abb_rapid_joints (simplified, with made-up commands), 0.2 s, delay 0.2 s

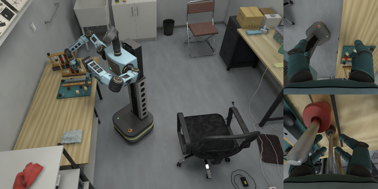R joints 55 106 -81 93 -74 75 -55, 266 -571 863, -13 16 -98, -79 -62 0, 40, tips 18 -28 131, 19 28 132, -19 19 129, -19 -19 129. L joints 115 27 -82 109 -63 100 50, 349 37 1126, 0 0 -100, 81 -59 0, 112, tips 19 66 131, 19 -66 131, -19 -66 131, -19 66 131. Torso joints 683. Base. Camera 784 1250 2262, -41 -54 -74, -76 65 -5
T_ROB_R: MoveAbsJ [54.9,106.3,-80.7,92.6,-73.7,74.8,-55.4], v10, fine, tool0;
T_ROB_R: g_MoveTo 40.1;
T_ROB_R: Set_thumb [18.4,-28.1,131.4];
T_ROB_R: Set_index [18.6,28.2,131.5];
T_ROB_R: Set_middle [-18.6,19.4,129.2];
T_ROB_R: Set_ring [-18.6,-19.4,129.2];
T_ROB_L: MoveAbsJ [114.5,26.7,-82.0,109.0,-62.7,99.8,50.3], v10, fine, tool0;
T_ROB_L: g_MoveTo 111.7;
T_ROB_L: Set_thumb [18.5,66.1,131.0];
T_ROB_L: Set_index [18.6,-66.1,131.0];
T_ROB_L: Set_middle [-18.6,-66.1,131.0];
T_ROB_L: Set_ring [-18.6,66.1,131.0];
Set_torso [682.9];
Set_base [0.0,0.0,0.0];

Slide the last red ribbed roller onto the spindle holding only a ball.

T_ROB_R: MoveAbsJ [55.6,107.9,-78.4,93.7,-73.5,77.8,-55.0], v80, fine, tool0;
T_ROB_R: g_MoveTo 38.0;
T_ROB_R: Set_thumb [18.4,-27.8,131.4];
T_ROB_R: Set_index [18.6,27.7,131.5];
T_ROB_R: Set_middle [-18.6,25.9,130.8];
T_ROB_R: Set_ring [-18.6,-25.8,130.7];
T_ROB_L: MoveAbsJ [114.5,26.7,-82.0,109.1,-62.7,99.8,50.3], v10, fine, tool0;
